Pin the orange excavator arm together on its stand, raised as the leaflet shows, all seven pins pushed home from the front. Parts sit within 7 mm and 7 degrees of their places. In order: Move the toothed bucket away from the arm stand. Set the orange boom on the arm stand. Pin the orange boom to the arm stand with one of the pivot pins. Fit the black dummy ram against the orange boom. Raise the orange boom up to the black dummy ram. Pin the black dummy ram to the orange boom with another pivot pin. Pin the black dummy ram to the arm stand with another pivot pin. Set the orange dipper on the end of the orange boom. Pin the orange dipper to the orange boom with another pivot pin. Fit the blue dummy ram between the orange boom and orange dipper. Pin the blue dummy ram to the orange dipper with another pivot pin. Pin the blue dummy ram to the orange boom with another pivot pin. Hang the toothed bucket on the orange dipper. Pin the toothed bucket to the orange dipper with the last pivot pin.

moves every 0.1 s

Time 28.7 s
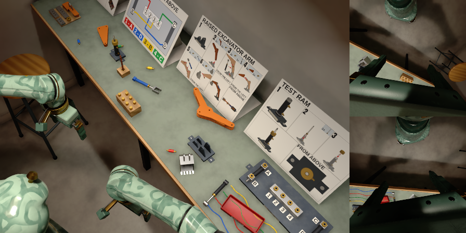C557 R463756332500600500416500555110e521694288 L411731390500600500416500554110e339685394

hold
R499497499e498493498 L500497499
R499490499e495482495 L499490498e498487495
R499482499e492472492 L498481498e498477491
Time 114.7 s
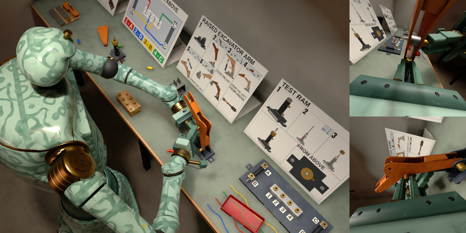C557 R518772417539514591515597479012e484740299 L525788417560516422421500439014e426762485

R502499501500500500511
R501499500
hold
hold
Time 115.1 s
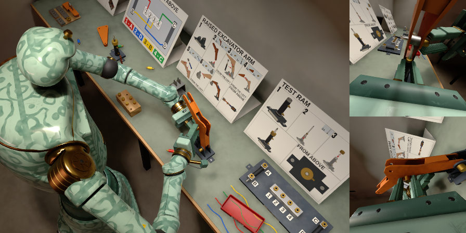C557 R518772417539514591515597479023e484740300 L524788417560516421420501439014e426762485

hold
hold
R498500498
R489500492
R481499486
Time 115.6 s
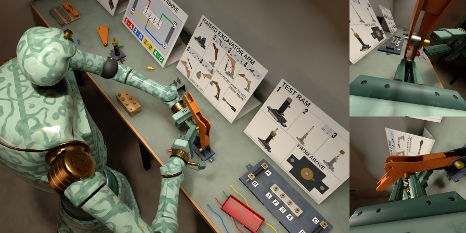C557 R515772415539514591515597479023e483739298 L525788417560516421420501439014e426762485

R486499489
R495500497
hold
hold
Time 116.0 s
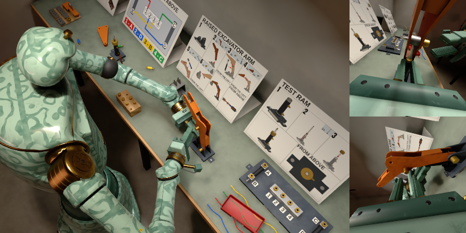C557 R513773413539514591515597479023e481739295 L525788417560516421420501439014e426762485

R492495500493496503500e511478499
R484491500486491508500e521457500
R479492501483490510500e525447505
R476495502481491511500e526445513
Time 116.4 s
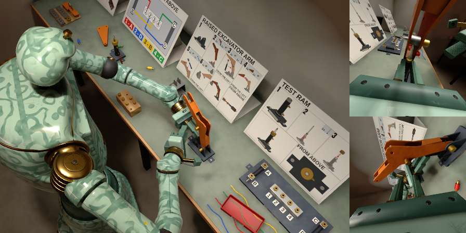C557 R507770414528532591509593465023e488725296 L524788417560516421420501439014e426762485

R474496502480491512500e525441521
R467500506477493514500e527437536
R459506510472496517500e528431562
R454514513470500517500e524436579
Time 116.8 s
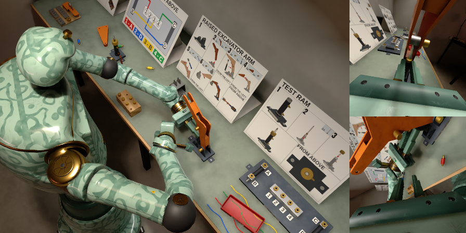C557 R491771417507568573493573432023e499699312 L524788417560516421420501439014e426762485

R454520516472506515500e515454588 Le500500499
R455523519477511514500
R458523523481514512500
R460524526485517511500
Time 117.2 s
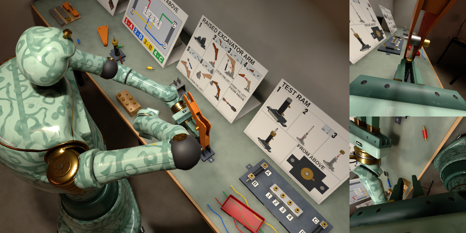C557 R472781426502589546467544416023e503688348 L524788417560516421420500439014e426762485

R461524530489520511500
R463522533493522511500
R465520535496524511500
R467517539499527512500
